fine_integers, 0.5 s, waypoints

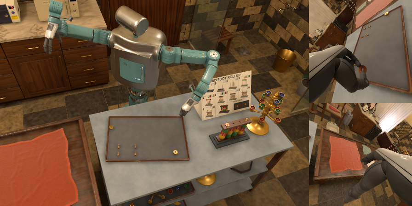R 445 -363 1315, 0 0 -100, 100 0 0, 96, tips 15 -12 123, 21 106 124, 4 106 125. L 335 469 957, 0 -1 -100, -91 41 0, 9, tips 18 -29 107, 18 -63 108, 6 -45 63. Base. Camera 1449 569 2281, -64 -18 -75, -35 94 7
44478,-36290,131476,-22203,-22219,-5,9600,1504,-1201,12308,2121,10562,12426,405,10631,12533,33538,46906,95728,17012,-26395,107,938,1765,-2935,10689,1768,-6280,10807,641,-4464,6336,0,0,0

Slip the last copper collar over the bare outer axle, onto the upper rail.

44470,-36299,131476,-22207,-22220,1,9600,1500,-1198,12309,2123,10560,12426,403,10630,12534,30937,63293,100071,23908,-20422,4,0,1765,-3534,10389,1896,-5476,10406,638,-4458,6384,1,-1,0
